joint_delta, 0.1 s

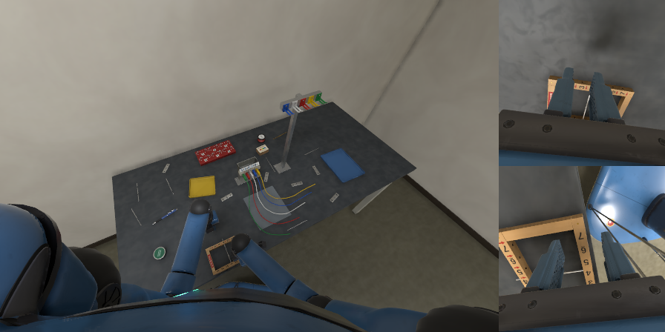R joints -54 2 74 0 -76 -69, 288 65 38, 0 0 -100, -84 -54 0, 50. L joints 3 -9 98 0 -88 -150, 378 231 101, 1 0 -100, 54 -84 1, 24. Torso joints 831. Base. Camera 104 11 988, 59 8 -80, 13 -99 0

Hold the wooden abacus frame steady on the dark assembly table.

R514462618500420486500 L498500500498500502501 B500500500
